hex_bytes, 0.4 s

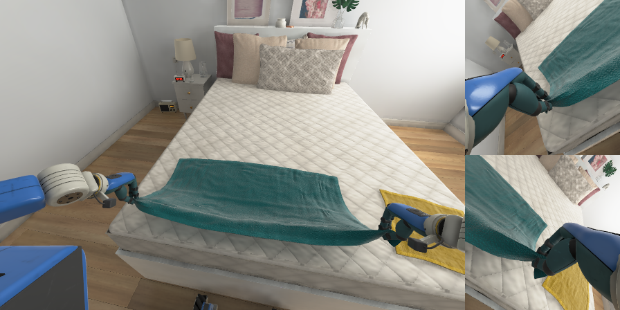R 438 489 224, 0 100 0, 15 0 99, 0, tips 16 30 124, 21 45 124, 5 44 124. L -335 489 336, 0 100 0, -16 0 -99, 0, tips 15 -36 125, 21 -51 126, 2 -50 124. Base. Head 9 41. Camera 665, 0 66 75, 100 0 0

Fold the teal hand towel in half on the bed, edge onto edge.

7D0A7D78479A808801FFF8008008008008008008008008007CE57B77B8757FB806FFF800800800800800800800800800800800800800800
